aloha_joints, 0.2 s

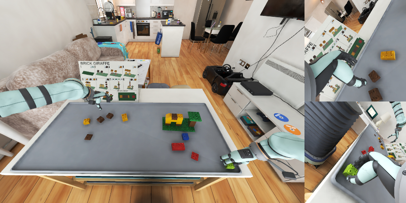R joints 42 103 -68 116 148 -45 -82, 337 -354 27, 0 0 -100, 9 100 0, 28, tips 13 20 104, 18 59 105, 3 60 105. L joints 86 74 -83 91 95 -45 32, 622 282 124, 0 0 -100, -93 37 0, 55, tips 12 -5 104, 18 -73 106, 3 -74 105. Torso joints 185. Base. Head 0 31. Camera 188 0 553, 73 0 -68, 0 -100 0
[1.506, 1.289, -1.453, 1.581, 1.654, -0.788, 0.564, 0.69, 0.012, -0.005, 0.104, 0.018, -0.073, 0.106, 0.003, -0.074, 0.105, 0.725, 1.795, -1.179, 2.033, 2.583, -0.790, -1.426, 0.34, 0.013, 0.020, 0.104, 0.018, 0.059, 0.105, 0.003, 0.060, 0.105, 0.185, 0.000, 0.000, 0.000, -0.002, 0.549]

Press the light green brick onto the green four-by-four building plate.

[1.506, 1.289, -1.453, 1.581, 1.654, -0.789, 0.564, 0.69, 0.012, -0.006, 0.104, 0.017, -0.073, 0.105, 0.003, -0.074, 0.105, 0.730, 1.803, -1.175, 2.037, 2.588, -0.798, -1.418, 0.17, 0.013, 0.021, 0.104, 0.018, 0.057, 0.105, 0.003, 0.059, 0.105, 0.185, 0.000, 0.000, 0.000, -0.002, 0.549]
